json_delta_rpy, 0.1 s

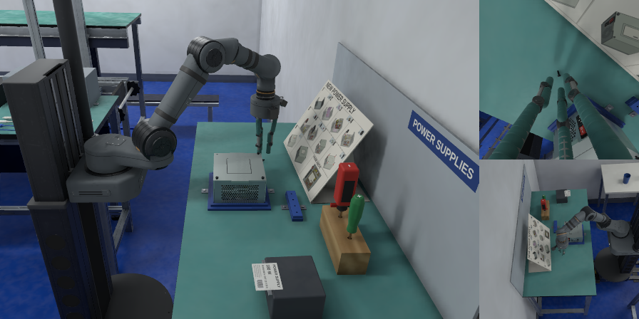R 557 167 51, 1 -1 -100, 99 -17 1, 26. Base. Camera 400 -1067 688, 5 87 -48, 100 -4 3

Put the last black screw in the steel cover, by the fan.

{"arm": {"position": {"x": -0.5, "y": -0.3, "z": -3.0}, "rotation": {"roll": 0.0, "pitch": 0.0, "yaw": 0.5}}}
